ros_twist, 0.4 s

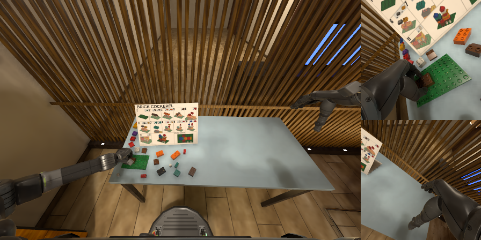R 392 -471 445, 0 0 -100, 100 0 0, 96, tips 15 -12 123, 21 106 124, 4 106 125, -13 107 122, -28 104 102. L 425 324 24, 1 0 -100, -100 8 -1, 14, tips 15 -26 124, 16 -65 125, 6 -45 63, -10 -43 56, -22 -42 51. Base. Head 0 46. Camera 67 -3 760, 70 0 -72, 0 -100 0

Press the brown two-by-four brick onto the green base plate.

right_twist: {linear: {x: 0.004, y: 0.001, z: -0.001}, angular: {x: 0.00, y: 0.00, z: 0.00}}
right_gripper: {position: 0.096}
right_thumb: {thumb_x: 0.000, thumb_y: 0.000, thumb_z: 0.000}
right_index: {index_x: 0.000, index_y: 0.000, index_z: 0.000}
right_middle: {middle_x: 0.000, middle_y: 0.000, middle_z: 0.000}
right_ring: {ring_x: 0.000, ring_y: 0.000, ring_z: 0.000}
right_little: {little_x: 0.000, little_y: 0.000, little_z: 0.000}
left_twist: {linear: {x: -0.001, y: 0.001, z: 0.022}, angular: {x: -0.01, y: 0.01, z: 0.01}}
left_gripper: {position: 0.000}
left_thumb: {thumb_x: -0.004, thumb_y: 0.028, thumb_z: 0.020}
left_index: {index_x: -0.005, index_y: -0.026, index_z: 0.018}
left_middle: {middle_x: 0.000, middle_y: 0.000, middle_z: 0.000}
left_ring: {ring_x: 0.000, ring_y: 0.000, ring_z: 0.000}
left_little: {little_x: 0.000, little_y: 0.000, little_z: 0.000}
cmd_vel: {linear: {x: 0.000, y: 0.000}, angular: {z: 0.000}}
head: {pan: 0.00, tilt: 0.00}
